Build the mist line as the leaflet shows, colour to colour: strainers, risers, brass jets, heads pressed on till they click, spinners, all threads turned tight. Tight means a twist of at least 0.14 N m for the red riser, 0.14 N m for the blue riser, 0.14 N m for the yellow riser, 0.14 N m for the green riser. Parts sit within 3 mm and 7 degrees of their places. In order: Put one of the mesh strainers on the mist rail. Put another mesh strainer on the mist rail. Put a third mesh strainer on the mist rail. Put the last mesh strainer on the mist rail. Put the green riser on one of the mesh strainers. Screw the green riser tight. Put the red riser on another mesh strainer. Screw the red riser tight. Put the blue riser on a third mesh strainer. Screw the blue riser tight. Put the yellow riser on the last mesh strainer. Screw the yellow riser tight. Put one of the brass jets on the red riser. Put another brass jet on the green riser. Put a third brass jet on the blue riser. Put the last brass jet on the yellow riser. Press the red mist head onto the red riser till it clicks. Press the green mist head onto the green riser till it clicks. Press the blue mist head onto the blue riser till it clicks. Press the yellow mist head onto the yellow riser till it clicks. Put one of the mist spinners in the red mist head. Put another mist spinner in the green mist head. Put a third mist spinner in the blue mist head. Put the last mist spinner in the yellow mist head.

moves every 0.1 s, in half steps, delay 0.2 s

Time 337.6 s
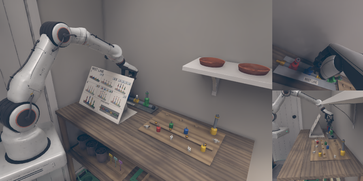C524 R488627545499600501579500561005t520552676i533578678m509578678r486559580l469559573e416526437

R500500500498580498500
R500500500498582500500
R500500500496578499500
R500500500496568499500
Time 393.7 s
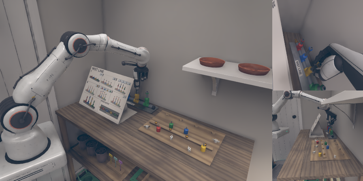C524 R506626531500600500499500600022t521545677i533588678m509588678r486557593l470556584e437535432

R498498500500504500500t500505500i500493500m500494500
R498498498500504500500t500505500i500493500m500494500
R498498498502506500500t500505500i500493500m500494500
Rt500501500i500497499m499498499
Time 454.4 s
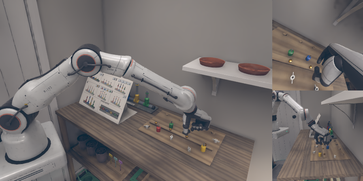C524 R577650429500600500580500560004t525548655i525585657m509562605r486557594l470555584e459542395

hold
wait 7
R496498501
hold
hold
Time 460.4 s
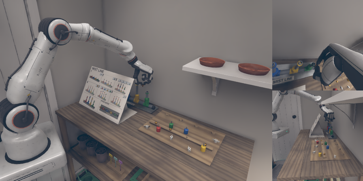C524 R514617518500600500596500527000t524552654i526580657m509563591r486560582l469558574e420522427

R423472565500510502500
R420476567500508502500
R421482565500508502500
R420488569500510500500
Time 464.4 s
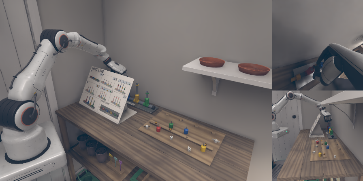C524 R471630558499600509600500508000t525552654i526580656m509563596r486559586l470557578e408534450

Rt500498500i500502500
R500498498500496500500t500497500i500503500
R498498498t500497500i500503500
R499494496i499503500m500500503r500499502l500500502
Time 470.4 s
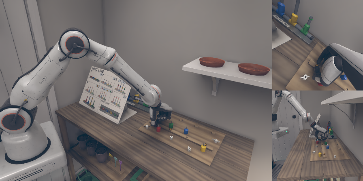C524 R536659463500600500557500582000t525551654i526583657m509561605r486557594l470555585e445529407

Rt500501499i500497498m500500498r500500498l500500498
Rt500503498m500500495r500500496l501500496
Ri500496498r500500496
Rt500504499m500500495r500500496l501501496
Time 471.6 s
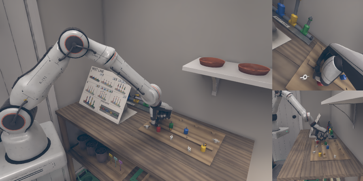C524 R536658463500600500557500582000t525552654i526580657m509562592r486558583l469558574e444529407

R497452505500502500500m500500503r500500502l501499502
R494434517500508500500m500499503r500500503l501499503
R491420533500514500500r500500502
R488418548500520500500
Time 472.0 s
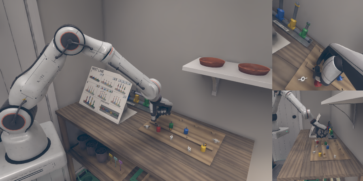C524 R536648465500600500559500580000t525552654i526580657m509562594r486559584l469557576e439525406

R486424558500522500500m500500501
R485436562500524500500t500503499i500497499
R485446560500526500500m500501499r500500498l500500499
R485452560500526500500i501496499m500501498r500501498l500501498
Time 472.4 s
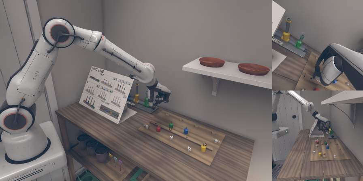C524 R533632477500600500572500570000t525552654i526580657m509562595r486559585l469557577e430520409

R484454564500526500500t501503499i501496498m500501497r500501497
R484458564498526500500l501501498
R483458568498528500500t501504498
R482460574500532500500
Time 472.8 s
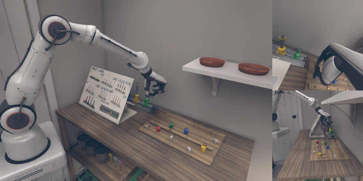C524 R530623489500600500583500556000t525552654i526580657m509563593r486560583l469558575e426519412

R481464580500534500500
R481482580500534500500
R485502570500530498500
R491526541500516498500
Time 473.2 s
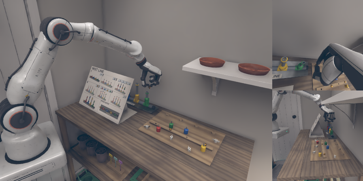C524 R526615508499600500595501532000t525552654i526580657m509563592r486560582l470559574e425522423

R495534513500506500500
R498522500m500500499
R498504498t500502499i500497499m500500501l500500501
Rm500499502r500500502l500499502
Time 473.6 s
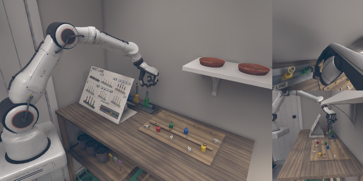C524 R525621514500600500597500523000t525552654i526580657m509563592r486560582l470559574e426526429

Rm500499503r500499503
Rm500500503l501499502
hold
hold
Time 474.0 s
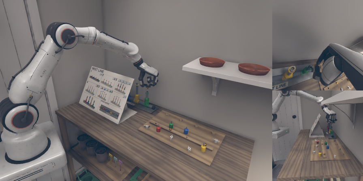C524 R525621514500600500597500524000t525552654i526580657m509562594r486559584l469558576e426526429

hold
hold
R501498496
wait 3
R498510500506500501500
R497520503514500503500
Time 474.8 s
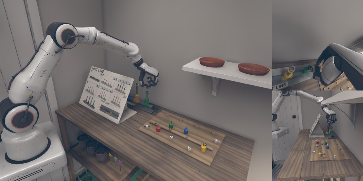C524 R525621514500600500597500524000t525552654i526580657m509563595r486559585l470557577e426526429

R497524505516500503500
R497520503514500503500
R498516500
R498514498
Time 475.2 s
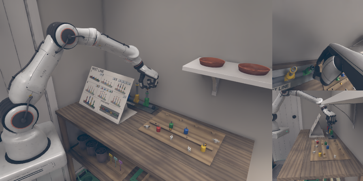C524 R525625516498600507597500524000t525552654i526580657m509563595r486559585l470557577e427526428

R498512500
R498512498
R498508498
hold
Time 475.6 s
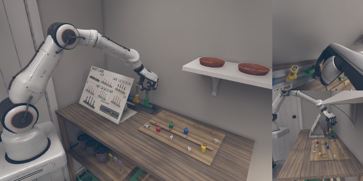C524 R525629516497599510597500524000t525552654i526580657m509563595r486559585l470557577e427526428

hold
Rt500503499
R496500499t500504499
Ri501497498m500500499r499500499l500500499
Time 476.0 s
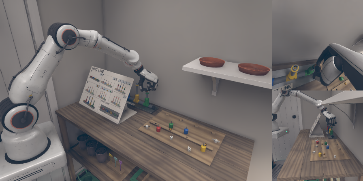C524 R525630516497599510597500524000t525552654i526579657m509563595r486559585l470557577e428526428

Rt500504498i501496498m500500498r499501498l500501499
Rm500500497r500501497l500501498
hold
Rt500503499i500497499
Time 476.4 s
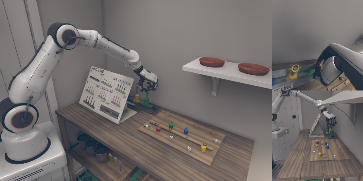C524 R524630516497599510597500524000t524552655i526579657m509563594r485559584l469558576e427526428

R498500498500498500500t500501500i500499500m500500501r500500501l500500501
Rt500499500i500501500
R498500498500496500500t500498500i500502500
Rt500497500i500502500
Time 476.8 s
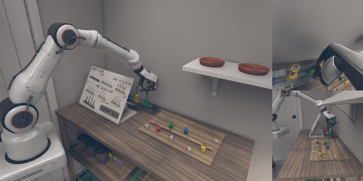C524 R524630516497599510597500524000t524552655i526580657m509563593r486560583l469558575e427526428

R498498498502496500500t500497500i500503500
R498492498i499503500
R498476498
R501460496i500502500m500499505r500499503l501498503
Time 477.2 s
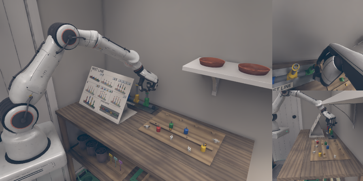C524 R524630516497599511596500527002t524550655i526582657m509563594r486560583l469558576e428526428

R508458481498498500500i500501500m500500503l501498505
R516468463m500500503r500499503l500500504
R528488436498496500500m500500503r500500503l500500504
R536504416496494499500t501500500r500500503
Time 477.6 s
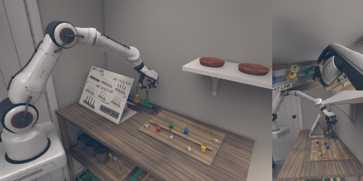C524 R525623514497599510596500528004t524548655i525585657m509562597r486559587l469556580e426523424

R543516405496494499500m500500503r500500503l501500502
R540518408497494497500m499500503r500500503l501500502
R540520408497494497500m499500503r500500503
R540520408496494499500m500500503r500499502l501499501
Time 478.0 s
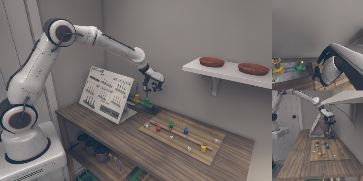C524 R533624496497600507595500532004t524548655i525585657m509562600r486558590l469557583e428521417

R540524408496496499500m500500503r500499502
R540524410496496499500
R539526412496494499500
R540528410497494497500
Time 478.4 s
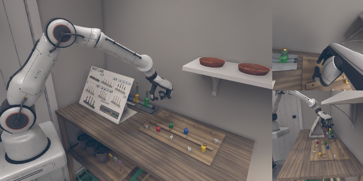C524 R541629478498600505593500536004t525548655i525585657m509561604r486557593l470556584e431521412

R537534412497496497500
R537536414495496497500
R536548420495494497500
R529554433
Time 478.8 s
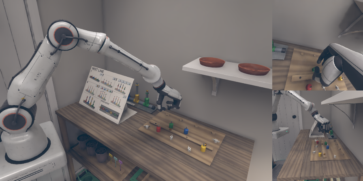C524 R550636459499600503592500540004t525548655i525585657m509561605r486557594l470556584e437523407

R517554457498498498500
R506546481
R499526496
hold
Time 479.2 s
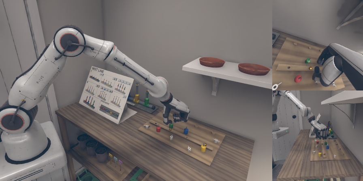C524 R556647445499600500590500543004t525548655i525585657m509561605r486557594l470556584e444527403

R498496500
hold
hold
hold
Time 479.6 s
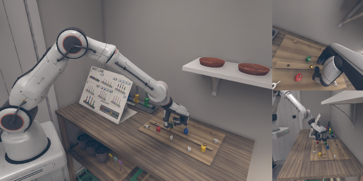C524 R557651444500600500591500543004t525548655i525585657m509561605r486557594l470556584e445529403

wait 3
R498498502
hold
R498498502
hold
hold
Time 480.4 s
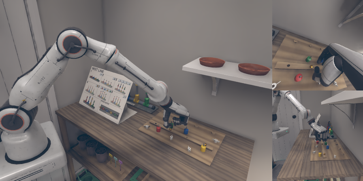C524 R557651445500600500591500543004t525548655i525585657m509561605r486557594l470556584e445529403

R494520507
R491538514
R491542514
R494528507500500500500
R498514502
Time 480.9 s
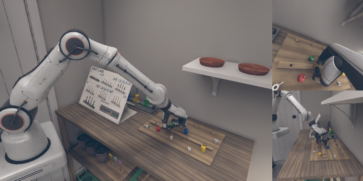C524 R555657447500600500590500543004t525548655i525585657m509561605r486557594l470556584e447531405

hold
R498498500
hold
Rt500503500i500497500
Rt500505500i501495500
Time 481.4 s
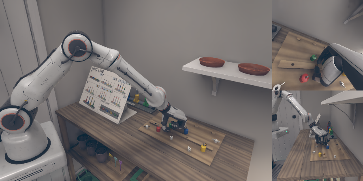C524 R555659447500600500591500543004t525548655i525585657m509561605r486557594l470556584e448532405

Ri501495500
Rt500499500i501494500
Rt500500499i500498499
Rt500503498i500497498m500500497r500500497l500500497
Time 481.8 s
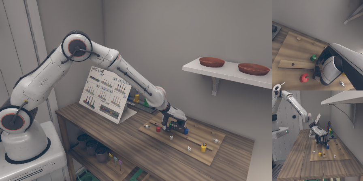C524 R555659447500600500590500543000t525551655i526582658m509561605r486557594l470556584e448532405

Rt501505498m500500495r500500496l501500496
Ri500497498r500500496
Rm500500495r500500496l501501496
Rt500504499m500500496r499500496
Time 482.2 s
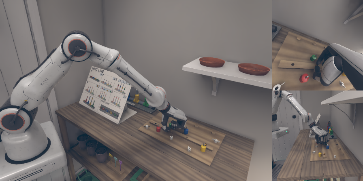C524 R555659447500600500590500543000t525552654i526580656m509562600r486557590l470556581e448532405

Rm500500496r499500496l500501497
Rm500500496r500501496l500501497
R498492500
R498486500m500501497r500501497l500501498
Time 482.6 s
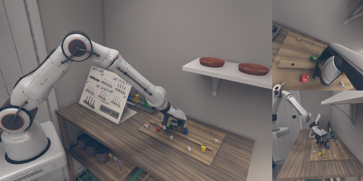C524 R555659447500600500590500543000t524552654i526580656m509562595r486557585l470557576e448532405

R498478500
R497472503m500501499r499502499
R492458517t500502499i500498499m500500501r499502501l501500501
R485444534m500500503r500501502l501499502
